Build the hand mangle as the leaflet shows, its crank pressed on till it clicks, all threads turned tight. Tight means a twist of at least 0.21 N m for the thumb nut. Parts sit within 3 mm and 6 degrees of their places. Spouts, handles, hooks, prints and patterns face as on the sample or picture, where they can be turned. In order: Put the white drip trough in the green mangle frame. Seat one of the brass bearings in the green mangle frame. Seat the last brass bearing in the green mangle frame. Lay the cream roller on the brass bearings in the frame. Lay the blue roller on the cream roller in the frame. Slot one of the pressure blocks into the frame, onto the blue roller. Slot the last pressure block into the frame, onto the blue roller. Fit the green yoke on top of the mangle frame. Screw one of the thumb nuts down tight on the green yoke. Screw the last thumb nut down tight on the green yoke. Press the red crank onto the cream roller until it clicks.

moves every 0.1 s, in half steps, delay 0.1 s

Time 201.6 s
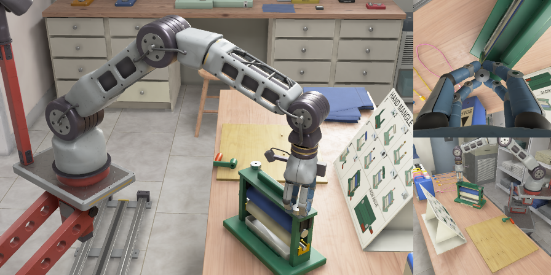C528 R553685508499600500568501574002t518491646i518509647m482510646r482492645e475597554

R497502500497610500500
R499502501499612501500
R500502500500612500500t500499500i500500499
R500502500497612500500
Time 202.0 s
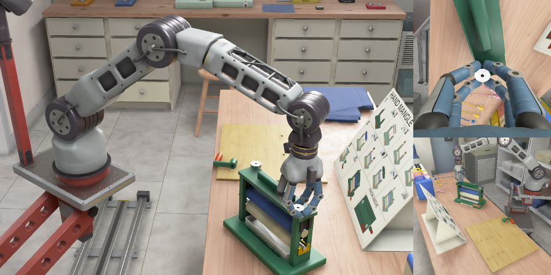C528 R553685508498600500599502511002t518491646i518509647m482510646r482492645e475597554

R499502501497612500500
R499502501497610500500r500500501
R500502500497610500500t500503499i500496499m500495498r500503499
R500502500497610500500t500504498i500494498m500493497r500505498
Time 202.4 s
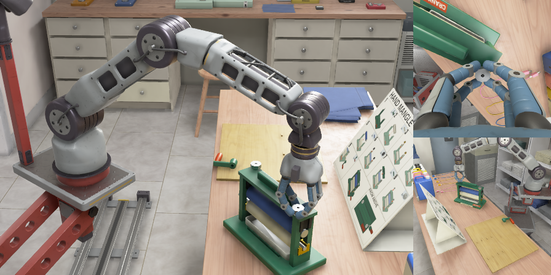C528 R553686508499600499575501434003t518490646i518509646m482510646r482491646e475597554

R500500500499612499500
R499500499499612499500t500502499i500497499m500496498r500503499
R499500499497610500500t500501500m500497499
R499500501499610501500t500502500i500497499m500496499
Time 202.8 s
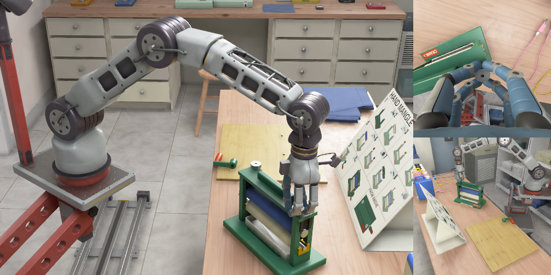C528 R553686508499600500501500400000t519492646i518508645m482508646r482492645e475597554

R499500501499610501500
R497500500497610500500t500501499m500497499r500502499
R497500500497610500500t500501500i500498500m500498500r500501500
R499500501497610500500i500499500m500499500
